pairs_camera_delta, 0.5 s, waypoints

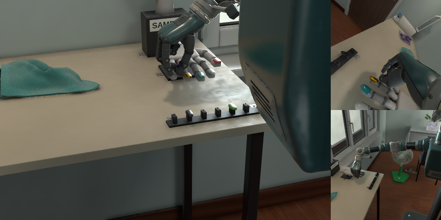R 17 -96 1190, -11 89 44, -93 6 -36, 1, tips 19 31 125, 21 54 125, 5 41 112, -9 33 67, -20 34 60. Base. Camera 534, -2 -89 -46

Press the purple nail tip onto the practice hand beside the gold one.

position x=-1 y=-14 z=-8 rotation rx=+0.4 ry=-0.4 rz=+1.2 grip=+4 thumb thumb_x=-2 thumb_y=-1 thumb_z=-1 index index_x=+0 index_y=+0 index_z=+0 middle middle_x=-1 middle_y=+7 middle_z=+6 ring ring_x=+0 ring_y=+0 ring_z=+0 little little_x=+1 little_y=+0 little_z=+0 | base forward=+0 left=+0 turn_left=+0.0
